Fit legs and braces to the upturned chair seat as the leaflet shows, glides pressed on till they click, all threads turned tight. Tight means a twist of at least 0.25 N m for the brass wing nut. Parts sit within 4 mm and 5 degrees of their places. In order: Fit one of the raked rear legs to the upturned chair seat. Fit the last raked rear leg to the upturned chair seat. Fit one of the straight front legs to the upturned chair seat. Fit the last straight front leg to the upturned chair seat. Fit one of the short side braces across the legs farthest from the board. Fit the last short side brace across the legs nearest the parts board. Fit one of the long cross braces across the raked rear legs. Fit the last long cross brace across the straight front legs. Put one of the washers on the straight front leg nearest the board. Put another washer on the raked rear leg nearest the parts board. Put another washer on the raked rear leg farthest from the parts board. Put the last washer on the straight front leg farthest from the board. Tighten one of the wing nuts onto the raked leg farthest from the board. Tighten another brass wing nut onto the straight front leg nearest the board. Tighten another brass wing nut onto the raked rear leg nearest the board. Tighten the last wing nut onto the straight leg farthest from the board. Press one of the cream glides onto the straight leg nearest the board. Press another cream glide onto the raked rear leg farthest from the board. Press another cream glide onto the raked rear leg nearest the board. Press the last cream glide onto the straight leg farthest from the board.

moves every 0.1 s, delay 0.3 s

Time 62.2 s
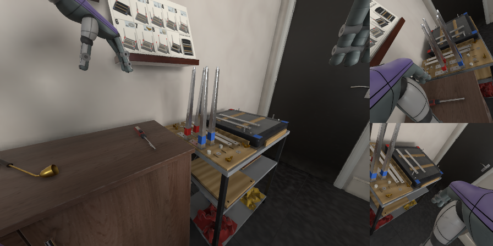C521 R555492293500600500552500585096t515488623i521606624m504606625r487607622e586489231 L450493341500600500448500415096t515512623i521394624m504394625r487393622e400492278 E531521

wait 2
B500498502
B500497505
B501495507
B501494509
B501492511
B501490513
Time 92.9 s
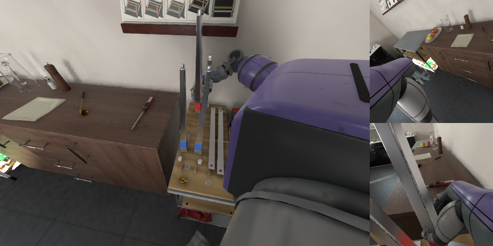C545 R518579372466575443414500551021t515527624i523563625m506563625r490543556e584551321 L371484207500600500576500435096t515512623i521394624m504394625r487393622e429481148 E450545

R556489491499527500500
R557491490499528500500
R556494488500527500500
R556496487500526500500
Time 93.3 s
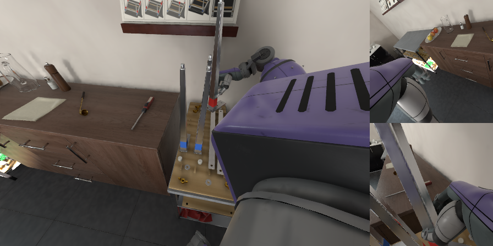C545 R535573371449575458436500577021t515527624i523563625m506563625r490543556e594561306 L371484207500600500576500435096t515512623i521394624m504394625r487393622e429481148 E450545

R556498486500525500500
R554499486500525500500
R555500486500526500500t503531488
R555501487500525500500
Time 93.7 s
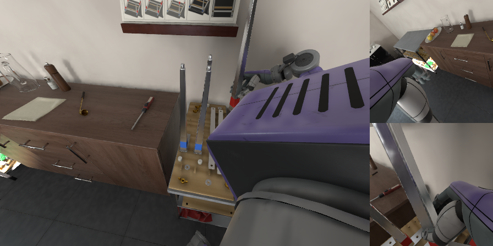C545 R559571367436575481472500596021t515527624i523563625m506563625r490543556e599569287 L371484207500600500576500435096t515512623i521394624m504394625r487393622e429481148 E450545

R554502487500524500500
R553503488500525500500
R554503488500526500500
R553503490500525500500
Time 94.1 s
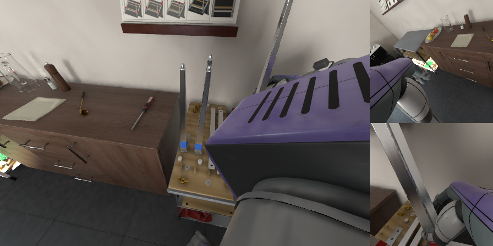C545 R582571362434575506509500600021t515527624i522563625m506563625r490543556e601573272 L371484207500600500576500435096t515512623i521394624m504394625r487393622e429481148 E450545

R553504491500525500500
R552504493500525500500
R552504494500526500500
R554504496500527500500
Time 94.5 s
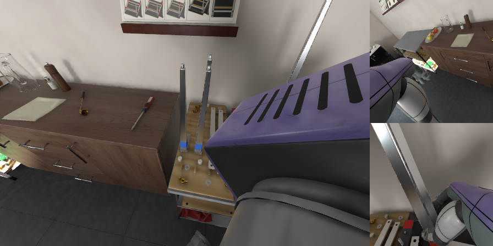C545 R605572358440575529544500590021t515527624i522563625m506563625r490543556e600574261 L371484207500600500576500435096t515512623i521394624m504394625r487393622e429481148 E450545

R552504499500527500500
R552504502500527499500
R552503506500527499500
R551503510500527500500
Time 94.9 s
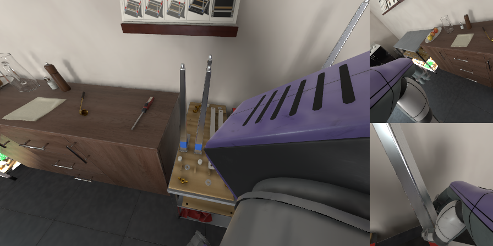C545 R628574356455574549574501567021t515527624i522563625m506563625r490543556e600574257 L371484207500600500576500435096t515512623i521394624m504394625r487393622e429481148 E450545

R550502515500528500500
R548501519499528499500
R544499524500526499500
R538499526500523499500
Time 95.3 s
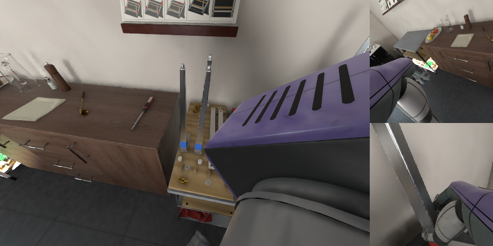C545 R651576358477574563594501534021t514527624i522563625m506563625r490543556e602573262 L371484207500600500576500435096t515512623i521394624m504394625r487393622e429481148 E450545

R529499526500519499500
R521498524500515499500
R512499519499510499500
R507500514499506499500
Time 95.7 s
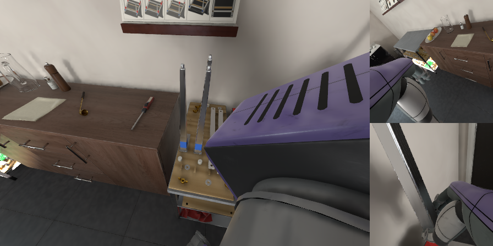C545 R671576367500574567600501498021t514527624i522563625m506563625r490543556e604567277 L371484207500600500576500435096t515512623i521394624m504394625r487393622e429481148 E450545

R503500508
R500499503500501500500
R499499500
hold
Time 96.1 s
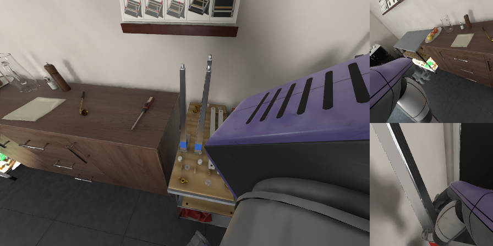C545 R678576374511575565598500482021t514527624i522563625m506563625r490543556e603561289 L371484207500600500576500435096t515512623i521394624m504394625r487393622e429481148 E450545

R499499500
R496501501
R492503501
R490504501
